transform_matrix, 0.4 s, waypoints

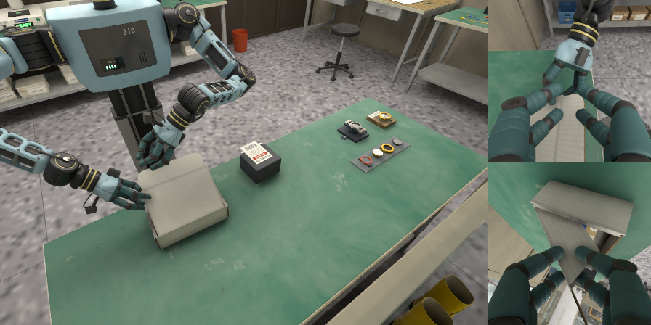R 470 -113 132, 35 68 -64, -90 4 -44, 12, tips 19 -14 131, 19 14 131, -19 14 131, -19 -14 131. L 437 -62 241, 6 -78 -63, -100 -5 -3, 16, tips 18 16 131, 19 -16 132, -19 -16 131, -19 16 131. Base. Camera 1033 -84 752, -62 35 -70, 50 86 -1
right matrix: 0.276 -0.895 0.350 0.470 -0.732 0.040 0.680 -0.113 -0.623 -0.444 -0.644 0.132; gripper: 0.012; thumb: 0.019 -0.014 0.131; index: 0.019 0.014 0.131; middle: -0.019 0.014 0.131; ring: -0.019 -0.014 0.131
left matrix: 0.007 -0.998 0.063 0.437 -0.627 -0.054 -0.777 -0.062 0.779 -0.034 -0.626 0.241; gripper: 0.016; thumb: 0.018 0.016 0.131; index: 0.019 -0.016 0.132; middle: -0.019 -0.016 0.131; ring: -0.019 0.016 0.131
base: 0.000 0.000 0.000

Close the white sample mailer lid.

right matrix: 0.276 -0.895 0.349 0.470 -0.733 0.039 0.679 -0.113 -0.622 -0.444 -0.646 0.132; gripper: 0.059; thumb: 0.019 -0.037 0.131; index: 0.019 0.037 0.131; middle: -0.019 0.038 0.131; ring: -0.019 -0.044 0.129
left matrix: -0.010 -0.998 0.055 0.421 -0.627 -0.036 -0.778 -0.059 0.779 -0.042 -0.625 0.222; gripper: 0.004; thumb: 0.018 0.011 0.131; index: 0.019 -0.010 0.131; middle: -0.019 -0.010 0.131; ring: -0.019 0.012 0.131
